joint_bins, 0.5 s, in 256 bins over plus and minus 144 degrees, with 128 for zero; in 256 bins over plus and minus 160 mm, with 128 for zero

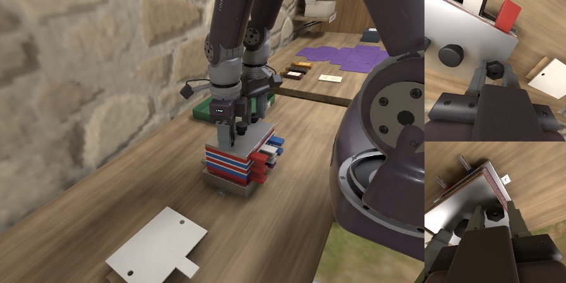R joints -11 26 25 109 0 21 31, 393 -122 963, -1 0 -100, -34 -94 0, 44. L joints -27 30 22 103 0 25 -138, 393 22 964, 0 0 -100, -26 96 0, 32. Torso joints 789. Base. Camera 109 478 1324, 49 -67 -56, -83 -55 -6

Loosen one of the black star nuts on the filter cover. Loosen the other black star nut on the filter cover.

128 128 128 128 127 128 78 59 128 128 128 128 128 128 179 1 128 128 128 128
